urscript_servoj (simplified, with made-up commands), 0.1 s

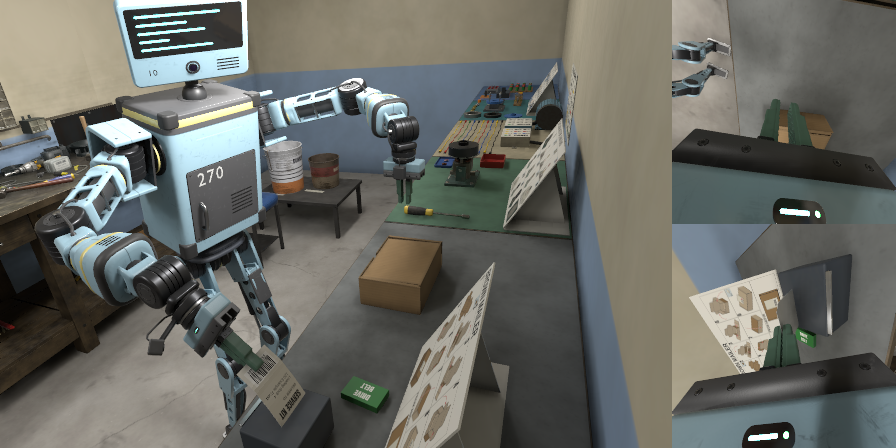R joints 83 54 -75 64 -95 35 -94, 692 -452 1042, 77 16 -62, -61 -11 -78, 0. L joints 113 35 -114 74 -74 78 -47, 559 278 1042, -1 1 -100, 99 15 -1, 13. Torso joints 509. Base. Camera 1183 -784 1548, -59 69 -42, 79 61 -9
right: servoj([1.4456, 0.9391, -1.3135, 1.1094, -1.6598, 0.6114, -1.6472])
right: rq_move(254)
left: servoj([1.9784, 0.6165, -1.9977, 1.2834, -1.2979, 1.3676, -0.8220])
left: rq_move(225)
set_torso([0.509])
set_base([0.000, 0.000, 0.0000])

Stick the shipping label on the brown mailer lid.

right: servoj([1.5042, 0.9404, -1.3508, 1.2389, -1.8075, 0.6789, -1.4316])
right: rq_move(255)
left: servoj([1.9806, 0.6186, -1.9983, 1.2887, -1.3020, 1.3649, -0.8179])
